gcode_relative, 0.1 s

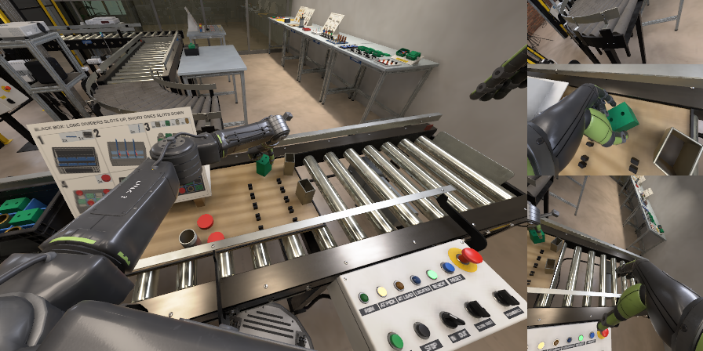R 404 -295 435, 0 0 -100, 100 0 0, 96, tips 15 -12 123, 21 106 124, 4 106 125, -13 107 122, -28 104 102. L 650 108 60, 11 -18 -98, -41 -90 12, 37, tips 15 -11 124, 15 -83 126, 6 -44 74, -10 -40 66, -22 -39 60. Base. Head 10 47. Camera 103 12 556, 67 12 -73, 17 -98 0

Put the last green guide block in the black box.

T2 G91 G1 X0.0 Y0.0 Z0.0 A0.0 B0.0 C0.0 S36.0
T2 M100 (thumb) 0.0 -2.6 0.0
T2 M100 (index) 0.0 2.0 0.0
